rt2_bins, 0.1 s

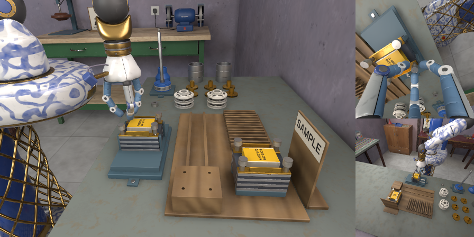R 358 -51 94, 0 1 -100, -50 87 1, 25, tips 0 -20 147, 18 10 147, -18 10 147. Base. Camera 541 -579 355, -9 88 -47, 100 8 -3

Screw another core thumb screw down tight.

0 128 128 128 128 128 157 210 128 128 128 128 128 128 128 128 128 128 128 128
